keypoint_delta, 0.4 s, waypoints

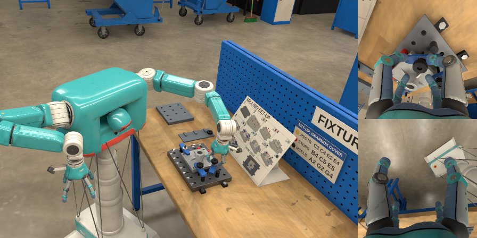R -332 913 921, -1 100 1, 49 0 87, 126, tips 0 -73 123, 72 0 123, 0 72 123, -72 0 123. L 241 968 1216, -7 98 20, 41 21 -89, 55, tips 0 34 123, 34 0 123, 0 -34 123, -34 0 123. Base. Camera 1079, 3 53 85, 100 -6 0

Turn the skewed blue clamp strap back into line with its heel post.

R500500500t500500500i500500500m500500500r500500500 L498521504499500504502502496t500500500i500500500m500500500r499500500 B500500500
